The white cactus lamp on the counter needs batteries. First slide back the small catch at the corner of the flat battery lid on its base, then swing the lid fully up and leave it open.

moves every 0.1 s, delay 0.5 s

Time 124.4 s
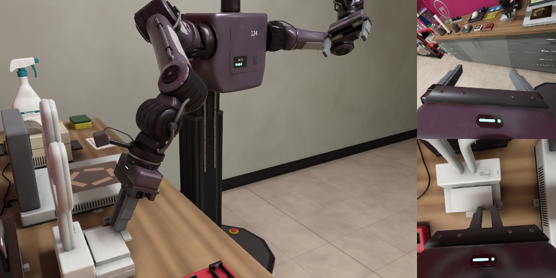C518 R459594397461590479453500588019e472503480 L603522523464551422432543559110e642527639

R504494504499496501500
R509493505497494503500
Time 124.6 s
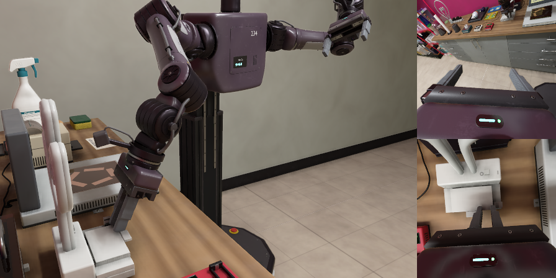C518 R459594397461590479453500588015e472503480 L603522523464551422432543559110e642527639

R516495507495490505500
R520499506494487507500
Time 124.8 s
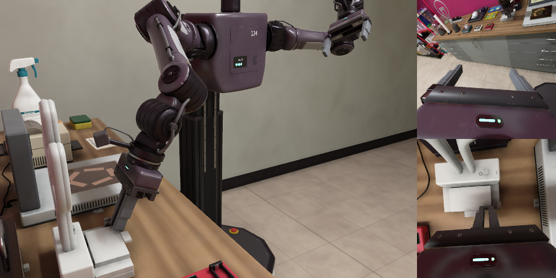C518 R459594397461590479453500588009e472503480 L603522523464551422432543559110e642527639

R521503502493485508500
R518508496493484508500
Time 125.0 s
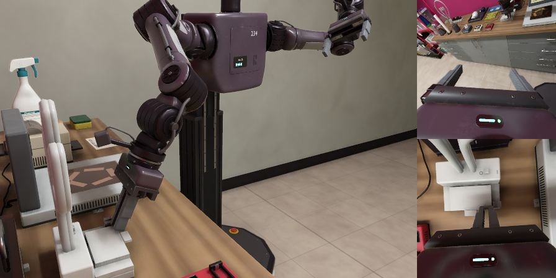C518 R459593397461590478451500587010e471502480 L603522523464551422432543559110e642527639

R514513490493484508500
R507513486494487506500
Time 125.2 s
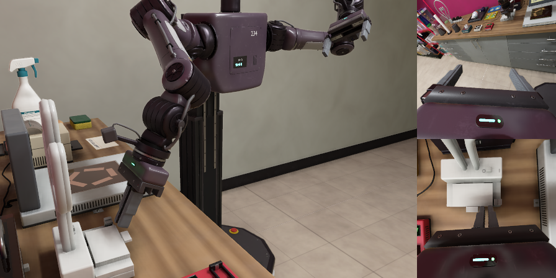C518 R461592398461588475448501585007e470500481 L603522523464551422432543559110e642527639

R499509487496491504500
R493505490497495502500
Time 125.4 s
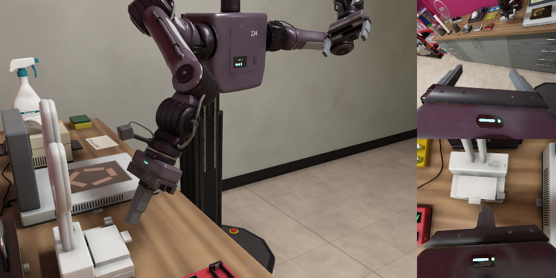C518 R466593399458584465437501578000e468497482 L603521523464551422432543559110e642527639

R491501494
R492497497
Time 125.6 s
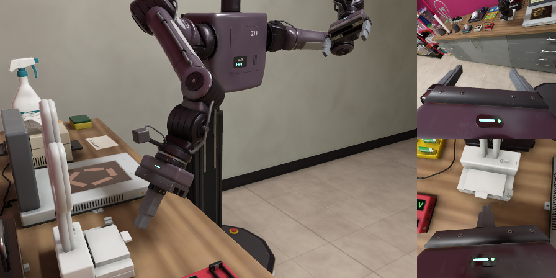C518 R470595397458579455428501569000e469497482 L603522523464551422432543559110e642527639

R496494499500500500500
R499491501
